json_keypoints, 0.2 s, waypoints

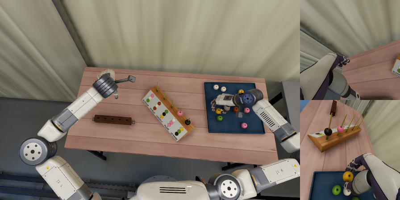R 425 -425 108, -14 2 -99, 71 69 -9, 24, tips 15 26 125, 24 65 126, 6 65 125, -10 40 61, -21 39 55. L 615 91 306, 0 0 -100, -100 0 0, 96, tips 15 12 123, 21 -106 124, 4 -106 125, -13 -107 122, -28 -104 102. Base. Camera 128 25 1151, 40 -9 -91, -25 -97 -2
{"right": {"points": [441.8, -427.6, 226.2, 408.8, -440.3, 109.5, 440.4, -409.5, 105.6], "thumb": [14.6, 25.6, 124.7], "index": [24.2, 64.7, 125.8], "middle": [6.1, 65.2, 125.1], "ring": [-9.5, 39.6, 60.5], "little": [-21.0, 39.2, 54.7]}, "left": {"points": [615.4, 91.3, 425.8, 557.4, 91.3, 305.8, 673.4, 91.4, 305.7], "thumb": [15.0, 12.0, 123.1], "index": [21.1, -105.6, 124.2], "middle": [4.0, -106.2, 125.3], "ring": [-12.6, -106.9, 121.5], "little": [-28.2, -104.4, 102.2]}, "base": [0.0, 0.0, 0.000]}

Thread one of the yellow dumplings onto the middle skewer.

{"right": {"points": [461.7, -382.6, 250.5, 434.4, -391.8, 133.1, 454.2, -370.2, 130.5], "thumb": [15.8, 36.5, 122.2], "index": [23.1, 58.2, 124.1], "middle": [6.0, 60.9, 123.5], "ring": [-9.6, 39.7, 59.2], "little": [-20.7, 39.3, 54.0]}, "left": {"points": [615.3, 91.1, 425.9, 557.3, 91.1, 305.9, 673.3, 91.1, 305.9]}, "base": [0.0, 0.1, 0.000]}
